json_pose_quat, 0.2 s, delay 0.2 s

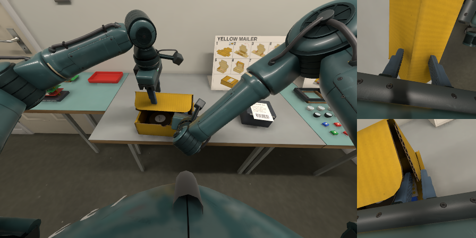R 496 -23 895, 91 -7 -40, -11 -99 -9, 18. L 496 106 985, 18 -1 -98, -98 8 -18, 49. Base. Head 3 46. Camera 110 4 1259, 70 3 -72, 5 -100 0
{"right": {"position": [0.496, -0.023, 0.895], "rotation": [0.006, -0.834, 0.073, -0.546], "gripper": 0.018}, "left": {"position": [0.496, 0.106, 0.985], "rotation": [0.062, -0.675, 0.732, -0.066], "gripper": 0.049}, "base": [0.000, 0.000, 0.000], "head": [0.050, 0.798]}

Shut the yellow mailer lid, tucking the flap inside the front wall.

{"right": {"position": [0.485, -0.024, 0.897], "rotation": [0.007, -0.834, 0.073, -0.547]}, "left": {"position": [0.495, 0.107, 0.982], "rotation": [0.062, -0.677, 0.730, -0.066]}, "head": [0.049, 0.798]}
